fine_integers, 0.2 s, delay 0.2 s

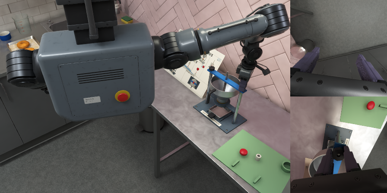R 228 -668 274, 0 0 -100, -77 64 0, 29. L 636 204 232, 0 0 -100, 0 100 0, 94. Base. Camera -749 -36 1159, 75 -10 -66, -17 -99 -3
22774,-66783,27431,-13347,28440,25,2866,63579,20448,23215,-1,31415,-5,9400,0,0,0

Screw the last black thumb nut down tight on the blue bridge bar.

22770,-66781,27427,30,31408,21,0,63577,20472,23202,0,31414,-1,9400,11,6,0
